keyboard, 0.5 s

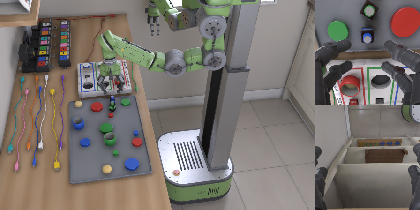R 5 1161 2058, 0 100 0, 17 0 -98, 126, tips 18 -74 147, 18 74 147, -18 74 147, -18 -74 147. L -183 1073 1327, 0 100 0, -99 0 -12, 46, tips 18 31 147, 18 -31 147, -18 -31 146, -18 31 147. Base. Camera 1157, 2 66 75, 100 -3 0

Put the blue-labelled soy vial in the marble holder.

L> d1 f46 x25 thumb 0 -10 0 index 0 15 0 middle 0 15 0 ring 0 -16 0
